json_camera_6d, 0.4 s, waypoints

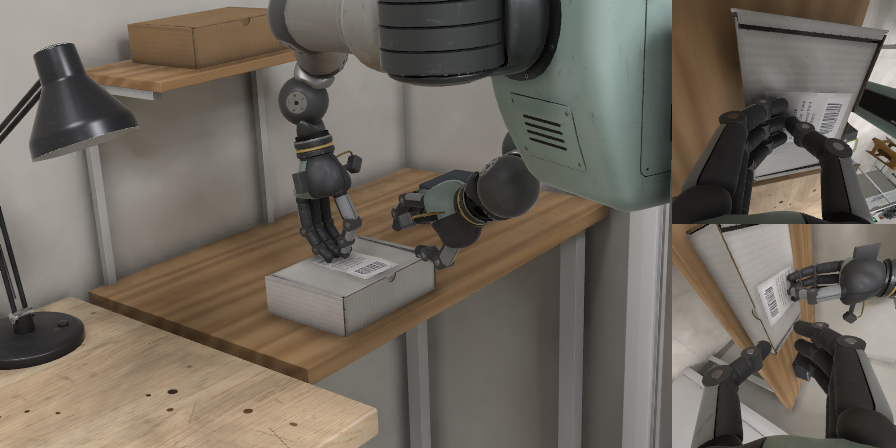R 118 14 1463, -41 26 87, -31 -94 13, 26, tips 0 -24 145, 23 20 146, 0 20 146, -23 20 147. L 4 37 1582, 23 96 15, 70 -5 -71, 0, tips 0 10 144, 23 -5 145, 0 -6 145, -23 -2 145. Base. Camera 616, -6 -95 -32
{"right": {"position": [0.118, 0.014, 1.463], "rotation": [-0.857, 0.217, -0.467, -0.311, -0.941, 0.133], "gripper": 0.026, "thumb": [0.000, -0.024, 0.145], "index": [0.023, 0.020, 0.146], "middle": [0.000, 0.020, 0.146], "ring": [-0.023, 0.020, 0.147]}, "left": {"position": [0.004, 0.037, 1.582], "rotation": [0.675, -0.267, 0.688, 0.702, -0.053, -0.710], "gripper": 0.000, "thumb": [0.000, 0.010, 0.144], "index": [0.023, -0.005, 0.145], "middle": [0.000, -0.006, 0.145], "ring": [-0.023, -0.002, 0.145]}, "base": [0.000, 0.000, 0.000]}

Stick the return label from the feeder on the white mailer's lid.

{"right": {"position": [0.167, -0.019, 1.441], "rotation": [-0.830, 0.231, -0.508, -0.420, -0.857, 0.297], "gripper": 0.024, "thumb": [0.000, -0.022, 0.145], "index": [0.023, 0.019, 0.146], "middle": [0.000, 0.019, 0.147], "ring": [-0.023, 0.019, 0.147]}, "left": {"position": [0.025, 0.048, 1.558], "rotation": [0.735, -0.252, 0.629, 0.650, -0.002, -0.760], "gripper": 0.000, "thumb": [0.000, 0.005, 0.141], "index": [0.023, -0.005, 0.145], "middle": [0.000, -0.007, 0.146], "ring": [-0.023, 0.000, 0.145]}, "base": [0.000, 0.000, 0.000]}
